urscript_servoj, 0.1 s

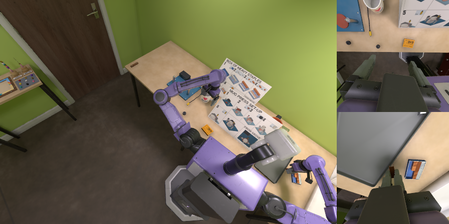R joints 108 77 65 110 -56 -104 25, 446 -380 61, -6 -4 -100, 63 -77 -1, 12. L joints 154 75 60 117 -4 -145 86, 369 330 310, 0 0 -100, -26 -97 0, 94. Torso joints 666. Base. Camera -278 152 1145, 40 31 -86, 67 -74 5
servoj([1.8879, 1.3358, 1.1294, 1.9117, -0.9803, -1.8105, 0.4382]) # right
rq_move(223) # right
servoj([2.6802, 1.3146, 1.0477, 2.0433, -0.0683, -2.5325, 1.4977]) # left
rq_move(0) # left
set_torso([0.666])
set_base([0.000, 0.000, 0.0000])

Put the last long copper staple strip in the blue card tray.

servoj([1.8925, 1.3279, 1.1025, 1.7548, -0.9572, -1.8228, 0.4753]) # right
rq_move(230) # right
set_base([0.000, 0.000, 0.0002])
